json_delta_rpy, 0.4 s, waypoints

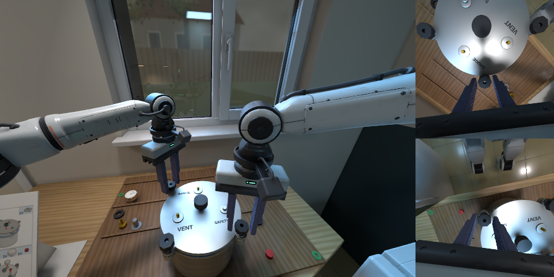R 374 -106 189, 0 1 -100, 25 97 1, 42. L 530 86 187, 0 0 -100, -84 55 0, 42. Base. Camera 162 -7 515, 91 -7 -41, -8 -100 0

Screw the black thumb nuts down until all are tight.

{"right": {"position": {"x": 0.4, "y": -0.2, "z": -0.6}, "rotation": {"roll": 0.0, "pitch": -0.1, "yaw": 47.9}}, "left": {"position": {"x": 0.1, "y": -0.2, "z": 0.0}, "rotation": {"roll": -0.3, "pitch": -0.4, "yaw": 49.6}}, "base": {"forward": 0.0, "left": 0.1, "turn_left": 0.0}}
